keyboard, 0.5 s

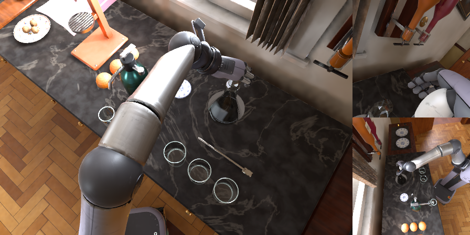R 124 539 355, 20 94 28, 95 -11 -29, 64, tips 13 1 105, 18 78 106, 3 78 105, -10 78 102. Camera 830, -6 92 39, 100 6 0

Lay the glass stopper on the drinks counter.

> d6 f29 w9 x7 thumb 0 4 0 index 0 -4 0 middle 0 -3 0 ring 0 -4 0
